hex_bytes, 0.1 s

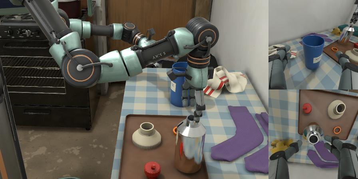R 173 515 780, 0 100 0, -14 0 99, 60, tips 0 -39 146, 12 38 147, -12 37 147. L 141 565 1241, 71 29 -64, -67 0 -74, 124, tips 0 72 145, 12 -70 147, -12 -70 147. Base. Camera 741, 0 50 87, 100 0 0

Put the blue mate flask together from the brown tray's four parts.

7F780281980080080086A800800800800800800800800800800800800800800800044800800800800800800800800800800800800
